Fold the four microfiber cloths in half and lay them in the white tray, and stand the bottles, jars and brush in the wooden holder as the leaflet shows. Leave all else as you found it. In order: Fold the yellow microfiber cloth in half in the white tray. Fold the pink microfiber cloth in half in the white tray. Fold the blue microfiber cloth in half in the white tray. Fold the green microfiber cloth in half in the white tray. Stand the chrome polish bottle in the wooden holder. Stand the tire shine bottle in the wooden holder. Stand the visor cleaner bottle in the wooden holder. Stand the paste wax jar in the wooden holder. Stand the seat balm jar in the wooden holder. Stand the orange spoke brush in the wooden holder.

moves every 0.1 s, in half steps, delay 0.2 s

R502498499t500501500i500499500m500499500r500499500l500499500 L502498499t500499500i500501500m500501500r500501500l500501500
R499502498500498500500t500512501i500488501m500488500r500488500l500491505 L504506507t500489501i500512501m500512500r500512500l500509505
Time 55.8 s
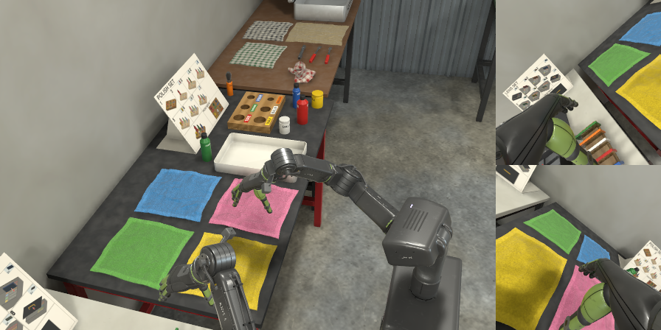C538 R487761533500600500407500537096t515488623i521606624m504606625r487607622l472604602e565756554 L449748437500600500593500464096t515512623i521394624m504394625r487393622l472396602e497741369

R493508496500496500500t500511501i500487501l500492504 L506516523500502500500i500513501l500508504
R487518496500492500500t500515501i500486501m500488500r500489500 L510530543500504500500t500485501i500514501m500512500r500512500
R480526496500488500500t500513500i500488500m500488500r500489500l501490504 L512542556500506500500t500487500i500512500m500512500r500512500l501510504
R477530493500486500500t500513500i500488500m500488500r500488500l500487502 L514550565500506500500t500487500i500512500m500512500r500512500l500513502
R476530491500486500500t500512500i500490500m500488500r500488500l500487501 L515552567500506500500t500488500i500510500m500512500r500512500l500513501
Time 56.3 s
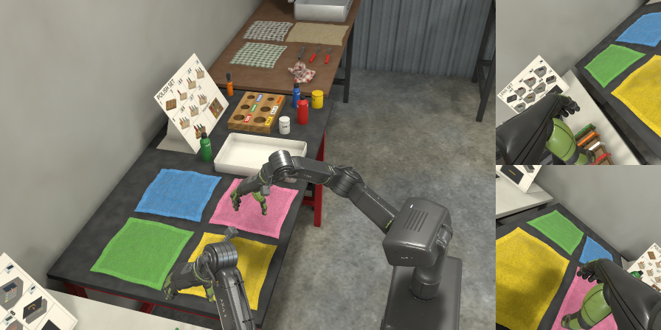C538 R484765532500600500405500531071t515504625i521589626m504592625r488592622l473593608e564758553 L450754446500600499592499462071t515496624i521411626m504409625r488408622l473407608e495743373

R478528491499486502500t500505500i500496500m500490500r500490500 L517552568500506500500t500498500i500499500m500501500r500506500l500505500
R477528493499486502500t500503500i500495500m500495500r500495500 L515550567501506502500t500490499i500504499m500502499r500506500l500502499
R477530493502486501500t500502500m500496500r500496500 L516550565501506502500t500497500i500504500m500505500r500504500l500501500e492518539
R476528491502486501500i500498500m500499500 L516552565500506500500i500505500m500505500e495514544
R478530491500488500500t501513498i500493499m500495499 L515550563500506500500m500504500l500501500
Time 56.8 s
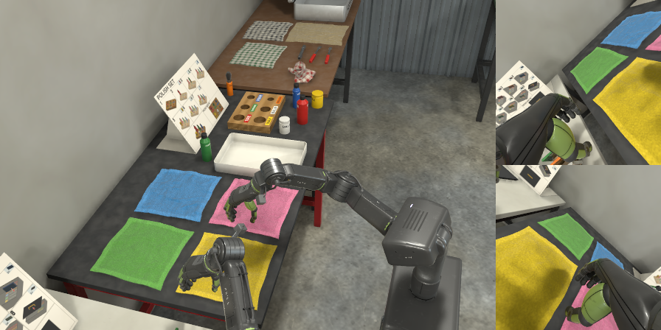C538 R477774530500600500402500518048t515515624i521577626m504578625r488579622l473580609e562763552 L454769464500600499590500456048t515483624i521421625m504419625r488421622l473420609e492749383

R481532494500490500500t500505500i500497500m500498500 L512550556502504501500t501489498i500505499
R485532495500490500500t500499500i500501500m500501500 L510548545502504501500t501478496i500511498m500504499
R489534495499492502500m500502500 L507546531t500501500i500499500m500501500
R493536494 L505544518i500496501
R499540496i500501500 L504542507
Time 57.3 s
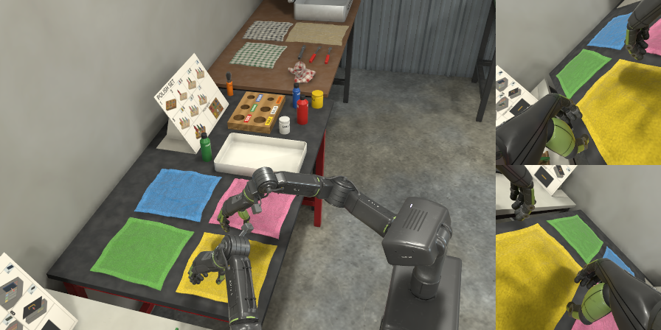C538 R472783529500600500400500508043t515518624i521576625m504577625r488577622l473580609e560767551 L457783478500600500588500453027t516469622i521430624m504424625r488422622l473421609e491755393

R501534498500500500500 L502536501
R500526500 L501526498
R501514498 L502516499
hold
R502498499
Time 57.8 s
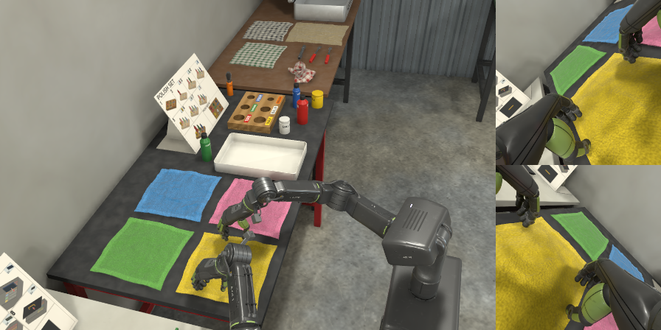C538 R471792529500600500400500508045t515517624i521577625m504577625r488577622l473580609e562772552 L457792480500600500588500452044t515483624i521424626m504423625r488422622l473421609e491760393

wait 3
L501496496
R503496497
R503494497 L501496496
hold
hold
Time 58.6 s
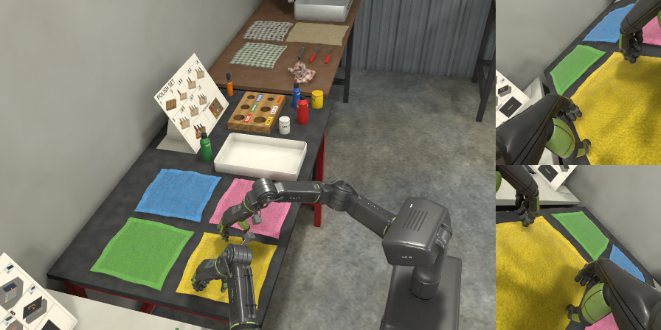C538 R472792528500600500400500508045t515517624i521577625m504577625r488577622l473580609e562772552 L457792479500600500588500453044t515483624i521424626m504423625r488422622l473421609e491760392

R501500498
R501508498 L501506498
R499516498 L500514500
R498518499 L500518500
R498516499 L500518500
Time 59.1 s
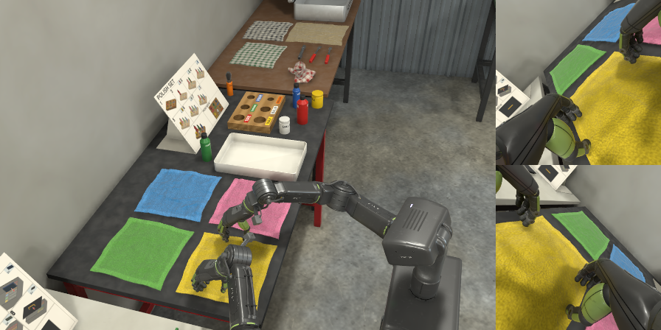C538 R472794528500600500400500508045t515517624i521577625m504577625r488577622l473580609e562773552 L457793479500600500588500453044t515483624i521424626m504423625r488422622l473421609e491761392

R501510498
L501502498
hold
L502498499
hold
hold
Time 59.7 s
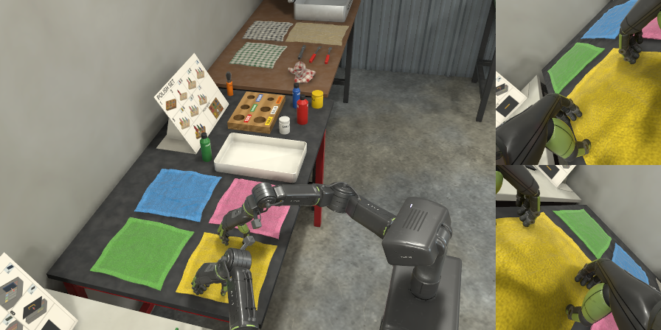C538 R471796528500600500400500508045t515517624i521577625m504577625r488577622l473580609e562774552 L457796480500600500588500453044t515483624i521424626m504423625r488422622l473421609e490762392

L501500498
R502500499 L501502498
R502504499 L501504498
R501506498 L502504499
R501504498 L502504499
R501504498 L501504498
R501504498 L501506498
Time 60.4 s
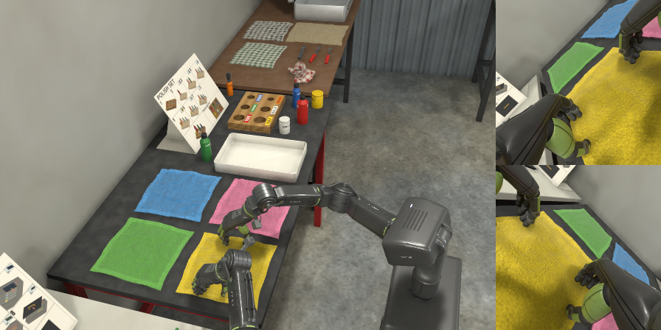C538 R471798528500600500400500508045t515517624i521577625m504577625r488577622l473580609e562775552 L457797480500600500588500452044t515483624i521424626m504423625r488422622l473421609e490763392

R502506499 L501506498
Rm500501501 L501506498
L501508498
R501506498
hold
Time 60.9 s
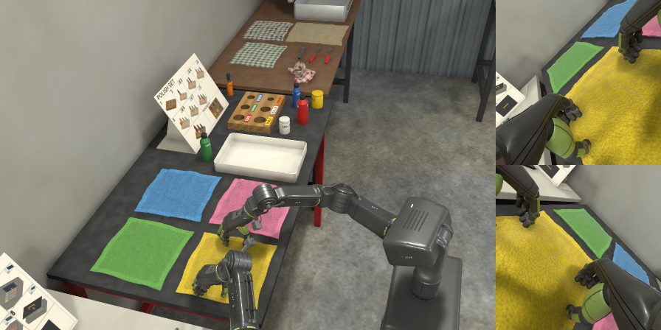C538 R471798528499600500400499508045t515517624i521577625m504577625r488577622l473580609e563775552 L457798480499600500588501452044t515483624i521424626m504424625r488422622l473421609e490764392

hold
Rt500500501 Li500499500m500499501
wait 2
R501508498t500505499i500497500m500499500r500494500l500493500 Lt500496500i500502500m500501500r500507500l500506500
Rt501512498i500493499m500496499r500493500 Lt500489498i500506499m500502499
Rt501519496i500490498m500495499 Lt501482497i500509499m500504499
R501506498t501517497i500492499 Lt501482496i500510498m500505499l500502500
Rt502522495i500491498m500494499r500498500l500498500 L503506497t502479495i499514498m500507499r500501500l500502500
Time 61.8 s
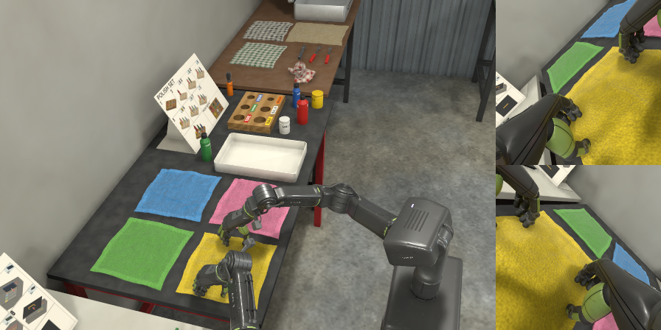C538 R471798528500600500400500508038t515520624i521572625m504575625r488571622l472573609e562775552 L457798480499600500588501452036t515476623i521425625m504425625r488429622l473426609e490764392

Rt501512497i500494499m500494499r500497500l500496500 Lt501488497m500507499r500503500l500504500
Rt500506499m500494500r500496500l500495500 Li499513498m500506499r500504500l500504500
Rt499498501i500498500r500496500l500496500 Lt498518505i501497501m500500501r500499500l500499500
R505506497501500498500t500498501i500498500m500494500r500496500l500497500 L506506495t498518505i501496501m500501501r500499500l500499500
Rt500497502i500499501r500497500l500497500 Li501494502m500501502
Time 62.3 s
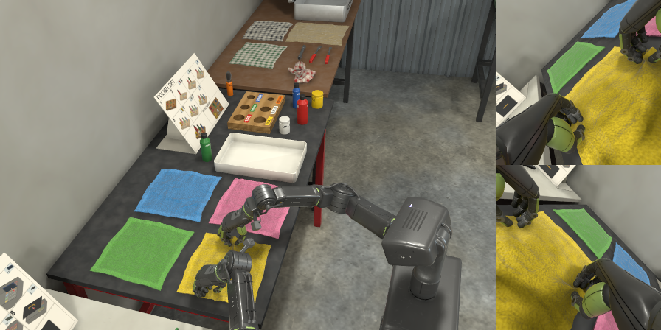C538 R471798528499600500400499508013t516539621i521564623m504571625r488567622l472568609e562775552 L456799480499600501588501453012t516460620i520436624m504430624r488432622l472430609e490764392

Rt500504499i500496500m500492499 Lt500504502i500499501m500504501r500502500l500502500
R504508499t500506499i500496500r500498500l500498500 Lt500499500m500501500r500505500l500505500
Rt500505499r500497500l500498500 Lt501489498i500506499m500503499
Rt500499501i500499500l500497500 Lt502480494i500510497m500506498r500504500l500504500
Rt500499501i500499500m500493499r500497500 Lt503472489i499516495m500509497
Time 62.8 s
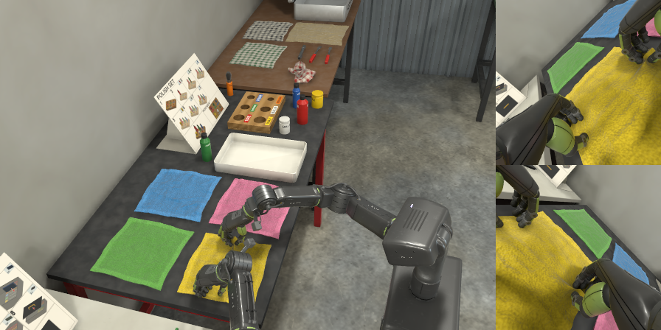C538 R471798528499600500400499508007t516542621i521560624m504569625r488563622l472565609e562775552 L457798480499600501588501452024t515471624i521433625m504430625r488434622l472432609e490764392

Rt500498501l500498500 Lt502478490m500509497r500502500l500502500
Rt500505498i500496499m500492499r500498500l500498500 Lt502485493i499510497m500510498r500502500l500502500
Rt501508497i500495499m501491499 Lr500502500l500502500
R502498499500500500500m501491498 L501498498500500500500t499519508i501496503m500500503r499500500l501500500
Ri499495499r500499500l500499500 Lt499509505i501500501m500497502r500503500l500503500
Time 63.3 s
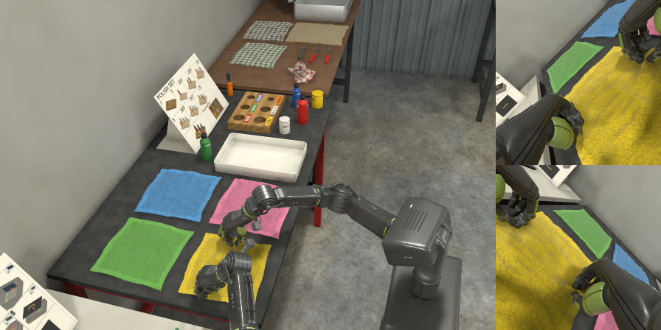C538 R471798528499600500400499508005t516543621i521558624m504567625r488559622l472561609e563775552 L457799480499600501588501452000t516449617i520441623m504439623r488438622l472436609e490764392

R501498498t501506498m500494499r500498500l500498500 Lt501495499i500507498m500501500r500503500l500504500
Ri499494498 Lt503474487i499514494m500506497r500505500l500505500
Rt501507497i500494498r500498500l501498500 Lt503476488i499513495m500506498r500503500
Rt501505499i500495499r500498500l501498500 L502500499t499517504i501493502m500497502r500496500l500496500
Rt500500501i500497500m500499500 L502496499i501492502
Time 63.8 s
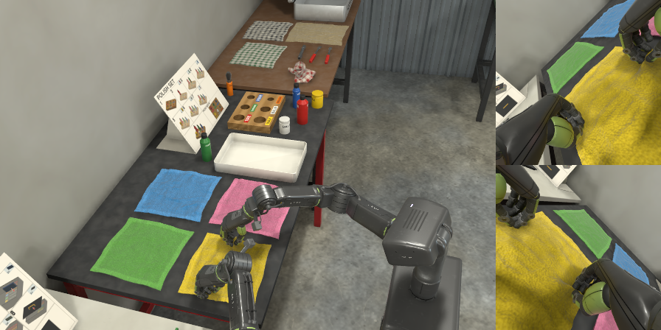C538 R471798528499600500400499508000t516543621i521558624m504559624r488557622l472559609e563775552 L457799480499600501588501452000t515450619i520443624m504443622r487442622l473440609e490764392

Rt500497501i500499500l500499500 L504486499t500518505i501491502l500495500
Rt500497501r500498500l500498500 L506478502499500498500t500514503i501487502m500492502r500493500l500493500
Rt500497501 L506478500t500520501i500481500m500485500r500487500l500483500
Rt500497501 L506484500t500529500i500474499m500472500r500474500l498476500
Rt499497501i500501500 Lm500476500r500477500l499478499
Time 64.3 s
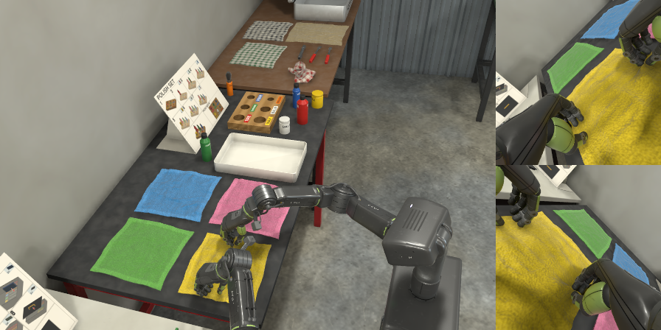C538 R471798528499600500400499508002t516540622i521557624m504559625r488555622l473556609e562775552 L457796480500600500588500452028t515474625i522429626m504432626r487432622l472430609e490762393

Rt499497501 Li500488500r500483499l501487498
Ri500501501 L502502499l502495498
Rt500497501m500500501 L502506499r500497500l501498499
L501510498
L501508498
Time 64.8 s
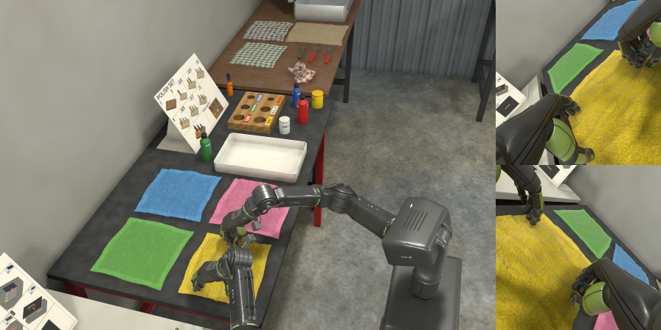C538 R471798528499600500400499508005t515538623i521557625m504559625r488554622l473556609e562775552 L458796480500600500588500452074t515498624i521408626m504409626r487408621l473409608e490762393

Rr500499500
hold
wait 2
L502502499
L502504499
L501506498
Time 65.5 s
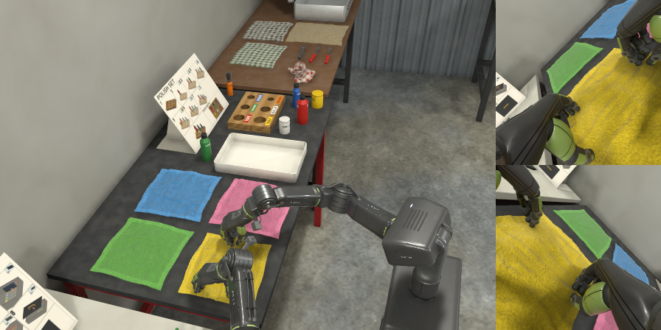C538 R471798528499600500400499508006t515537624i521557625m504559625r488553622l473556609e562775552 L458797480500600500588500452075t515498624i521408626m504409626r487407622l473409609e490763393

L501504498
L501504498
L501506498m500499500
L501506498
hold
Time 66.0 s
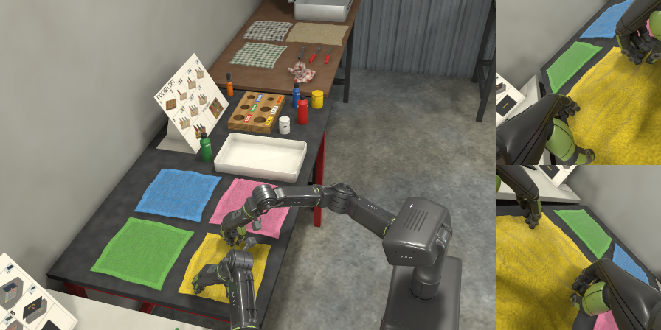C538 R471798528499600500400499508006t515537624i521557625m504559626r488553622l473556609e562775552 L458798480500600500588500452074t515498624i521408626m504409625r487407622l473409609e490764392

L501506498i499500499
Lt501500500m499498500
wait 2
Lt501497500i500503500m500500501r500507500l500503501
Lm500501501r500502500l500499500
Li500503501r500506500l500502500
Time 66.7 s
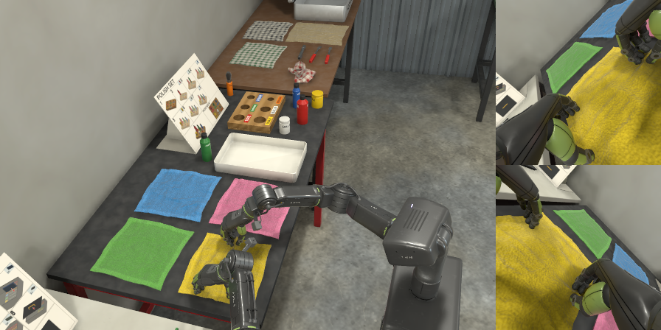C538 R471798528499600500400499508006t515537624i521558625m504559626r488553622l473556609e562775552 L458798480500600500588500452074t514498624i521408625m504409625r487408622l473409609e490764392

Lt501487501i500507501m500504500r500505500l500503500
Lt501477499i500512500m500507499l500504500
L503508497t502465496i500518499m500510499l499501499
Lt503463493i500519498m500512499r500503500l499499498
L501506498i500518498m500512499r500508500l499504498
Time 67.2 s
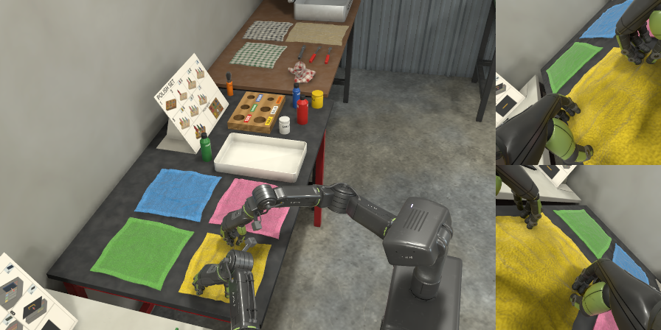C538 R471798528499600500400499508006t515537624i521558625m504559626r488553622l473556609e562775552 L458798480500600500588500452053t515484624i521418625m504414624r487416622l474418611e490764392

Lt501488496m500510499r500509500l500508499
Lt499505502i500508499m500504500r500505500l499502500
Lt498521505i500496500m500497501r500498500l499497500
Lt498529506i500490501m500493502r500494500l500493499
Li500490501m500492502l500495499
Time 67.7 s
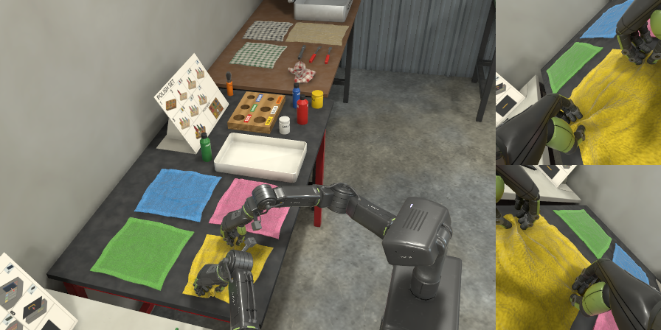C538 R471798528499600500400499508006t515536624i521557625m504559625r488553622l473556609e562775552 L458799480499600501588501452022t517464621i521428624m504425624r487423622l472421610e490764392

Lt499517502i500489501m500492502
Lt499514501i500491501m500493501
Lt499514500i501492500
Lt499513500m500494501
Lt500511500
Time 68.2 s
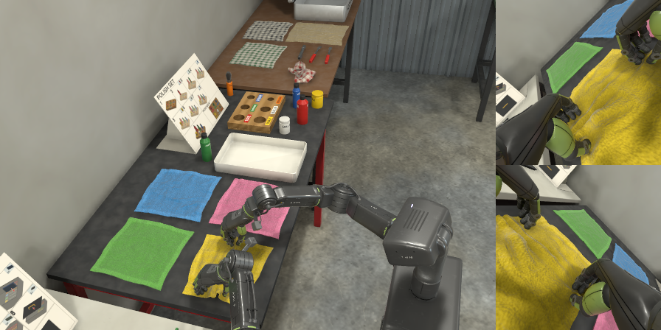C538 R471798528499600500400499508007t515536624i521558625m504559626r488553622l473556609e562775552 L458798480500600500588500452051t515485624i521418626m504419625r487418622l472416609e490764393

Lt500502500i500498500m500498500r500504500l500504500
Lt501488499i500505500m500502500r500505500l500505500
Lt502474496i499512499m500506499
Lt503462492i499519498m500509499
Lt503466490i499520497m500511498r500502500l500502500
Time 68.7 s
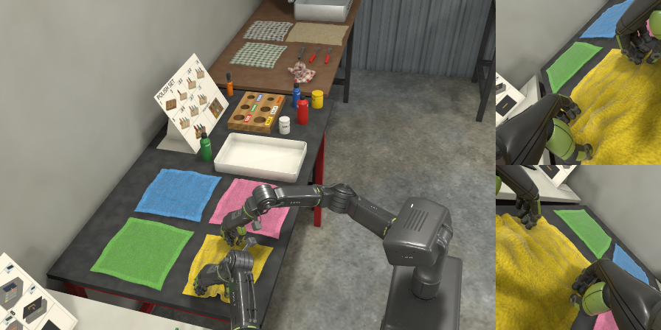C538 R471798528499600500400499508007t515536624i521558625m504559626r488553622l473556609e562775552 L458798480500600500588500452049t515483624i521418625m504419625r487423622l472421609e490764393

Lt501483495m500511499r500506500l500506500
Lt500497500r500507500l500507500
Lt499509504i500503500m500502500r500504500l500504500
Lt498520506i500496501m500498501r500498500l500498500
Lt498526506i501491502m500495501r500495500l500495500
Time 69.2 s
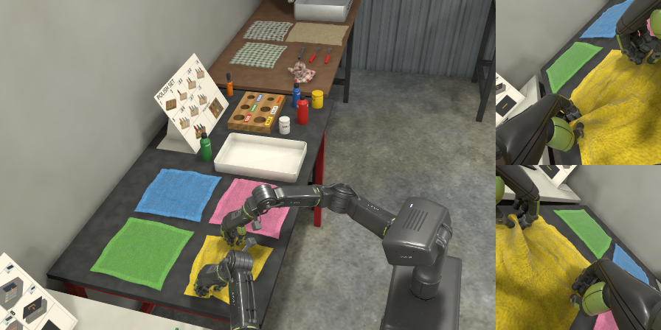C538 R471798528499600500400499508007t515536624i521557625m504558625r488553622l473556609e562775552 L458799480499600500588501452008t517455618i520434624m504430624r487429622l472427609e490764393

Li501491502
Lt499513502i501490501m500495501
Lt499510501i501491501
Lt499509501i500490501m500496501
Lt500507501i500494501m500499501r500502500l500502500
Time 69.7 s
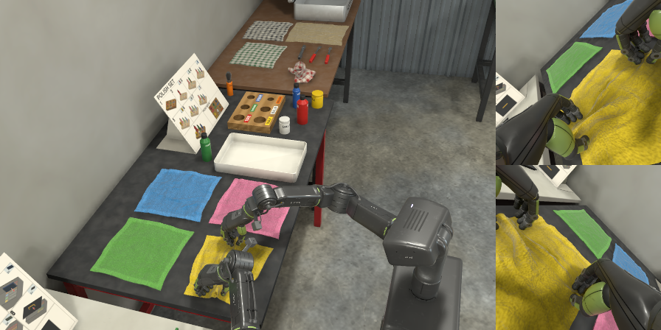C538 R471798528499600500400499508007t515536624i521558625m504559626r488553622l473556609e562775552 L458798480500600500588500452035t515477624i521427625m504426624r487424622l472423609e490764392

Lt500502501i500497501m500498501r500506500l500506500
Lt501493500i500502500m500501501
Lt501487498i500506499m500502500
Lt502479495i500510498m500505499
Lt502476493i499514497m500507498r500502500l500501500
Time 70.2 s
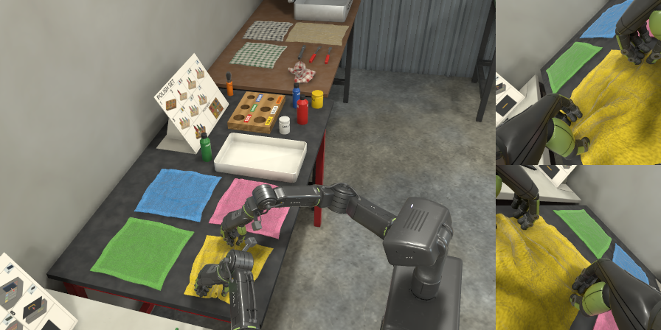C538 R471798528499600500400499508007t515536624i521558625m504559626r488553622l473556609e562775552 L458798480500600500588500452035t515477624i521427625m504426625r487430622l472428609e490764393

Lt502480493i499513497m500508498r500502500l500502500
Lt501489497r500503500l500504500
L503506497t500498500i500506499m500505500r500504500l500505500
Lt499504502i500503500r500504500
Lt499507503i500502501m500502501r500504500l500503500
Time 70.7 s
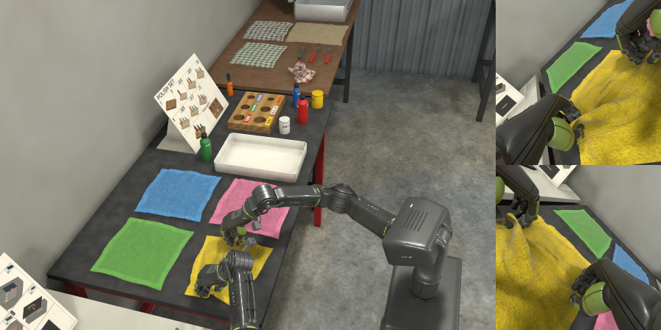C538 R471798528499600500400499508007t515536624i521557625m504558625r488553622l473556609e562775552 L458799480500600500588501452005t517455619i520436623m504433623r487433622l472432609e490764393

Lt499508504i500501501m500501501l501502500
Lt499507503i500500501
Lt499507502i500499501r500499500l501500500
Lt499507502m500502501l500499500
Lt499507502r500498500l500498500
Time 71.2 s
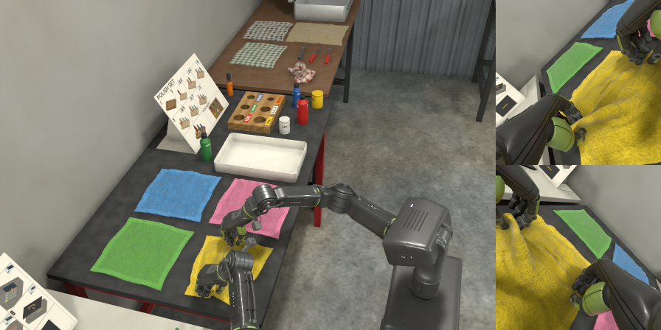C538 R471798528499600500400499508007t515536624i521557625m504559625r488553622l473556609e562775552 L458798480499600501588501452013t516464623i520437625m504433625r487437622l473435609e490764393

Lt500504501i501501500m500504500r500501500l499500500
Lt500497500i500502500m500501500r500504500l500504500
L506508495t501489497i500506499m500503499
Lt502483494i500508497m500505498
L503508497t502482493i500511496m500507498r500502500
L503506497t502485494i500513496m500506498l500501500
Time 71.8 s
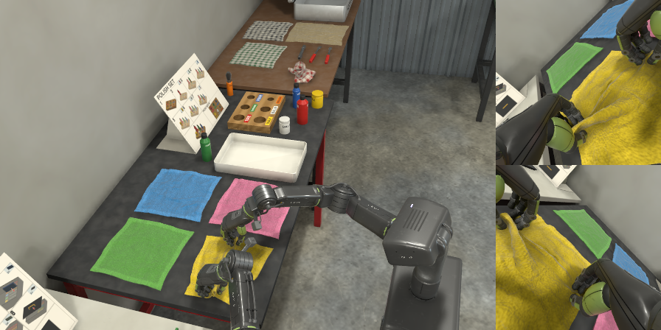C538 R471798528499600500400499508007t515536624i521557625m504559625r488553622l473556609e562775552 L458798480499600501588501452011t515462623i521437625m504433625r487439622l473438609e490764392

Lt502483492i499515495m500506498
L505506497t502480490i499517494m500506498
Lt503479489i499518494m500507498r500501500l500501500
Lt503478489
Lt503478488i499519493r500502500l500502500
L505508497t503477488i499520493m501507498
Ll500502500
Lm500508497r500501500
L505508497t503476487i499521492r500501500
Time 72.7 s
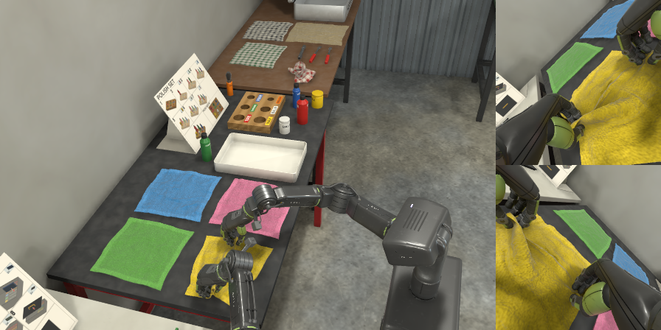C538 R471798528499600500400499508007t515536624i521557625m504559625r488553622l473556609e562775552 L457798480499600501588501453002t516455621i521438625m505438625r487443622l472441609e490764392

Ll500501500
L505506497m501508497r500501500
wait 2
R499488498
R494480498499500498500i500501500
R492478498t500492501i500508501m500507501r499509501l498508502 Lm500508497
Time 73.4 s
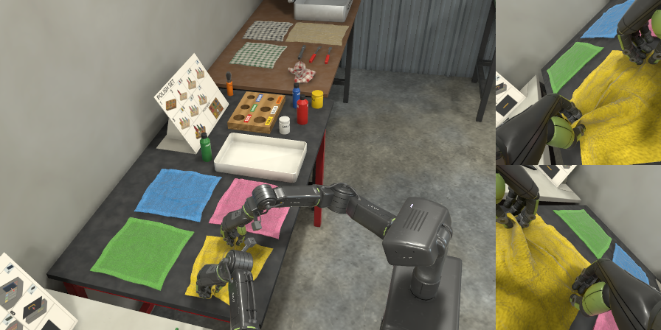C538 R471798528499600500400499508007t515536624i521557625m504559625r488553622l473556609e562774552 L457798480499600501588501453001t517455621i522438625m504439624r487444622l472442609e490764392

R494484498t499479501i500521501m500518501r499523502l497521503
R497492497t500472500i500527500m500522500r500533500l500529501
Rt500477500i500522499m500523499l501521499
R501502498t500486499i500513499l501513497
R502506501r500506499l501508498
